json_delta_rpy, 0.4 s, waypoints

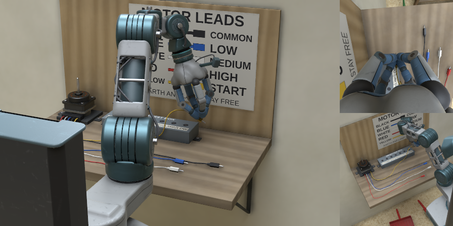R 631 -30 109, -1 -33 -94, -66 71 -24, 2, tips 0 -9 158, 12 0 158, 0 13 159, -14 0 160. Camera -833 -554 719, 86 36 -37, 39 -92 0

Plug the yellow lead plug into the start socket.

{"arm": {"position": {"x": 31.0, "y": 139.4, "z": 7.7}, "rotation": {"roll": 28.3, "pitch": -1.9, "yaw": -1.1}, "grip": 0.00, "thumb": {"thumb_x": 0.0, "thumb_y": 3.0, "thumb_z": -2.0}, "index": {"index_x": -5.0, "index_y": 0.0, "index_z": -3.0}, "middle": {"middle_x": 0.0, "middle_y": -9.9, "middle_z": -4.8}, "ring": {"ring_x": 10.6, "ring_y": 0.0, "ring_z": -4.9}}}
